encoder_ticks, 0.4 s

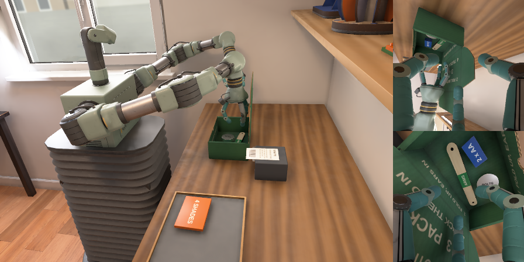R joints 105 -9 -92 57 -116 112 94, 545 117 128, 9 -1 -100, -44 90 -5, 61, tips 0 -39 147, 33 19 147, -34 19 147. L joints 118 66 -103 82 -78 93 46, 529 359 210, 25 -59 -77, 59 72 -37, 68, tips 0 42 146, 36 -21 146, -36 -21 146. Torso joints 243. Base. Camera 596 -934 622, -19 87 -46, 98 18 -7
3243,1943,996,2701,723,3328,3112,61,0,-39,147,33,19,147,-34,19,147,3393,2801,871,2983,1163,3104,2574,68,0,42,146,36,-21,146,-36,-21,146,243,0,0,2048

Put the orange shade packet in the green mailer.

3244,2143,1058,3023,691,3393,3360,136,0,-76,147,68,39,147,-68,39,147,3393,2801,871,2982,1163,3105,2573,68,0,42,146,36,-21,146,-36,-21,146,243,0,0,2048
